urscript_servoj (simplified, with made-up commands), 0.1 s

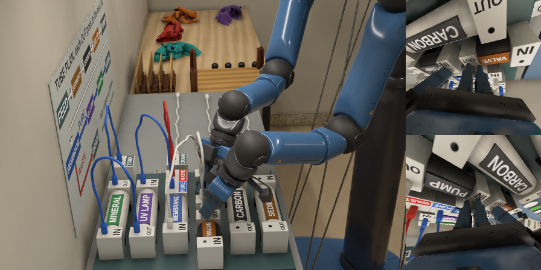R joints -42 31 73 -8 -76 17, 575 192 93, 44 21 -87, -43 90 0, 13. L joints 17 20 91 27 -98 -60, 599 269 95, 31 -38 -87, 77 64 -1, 13. Torso joints 725. Base. Camera 961 1217 848, -31 -82 -48, -93 36 -3
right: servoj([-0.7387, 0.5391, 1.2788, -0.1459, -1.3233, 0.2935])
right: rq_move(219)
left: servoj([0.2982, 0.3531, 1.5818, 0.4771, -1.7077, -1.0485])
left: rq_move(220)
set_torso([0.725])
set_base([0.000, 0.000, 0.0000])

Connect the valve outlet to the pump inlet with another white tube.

right: servoj([-0.7393, 0.5404, 1.2810, -0.1468, -1.3285, 0.2990])
right: rq_move(254)
left: servoj([0.2973, 0.3520, 1.5946, 0.4758, -1.7177, -1.0417])
left: rq_move(255)
set_base([0.000, 0.000, -0.0003])
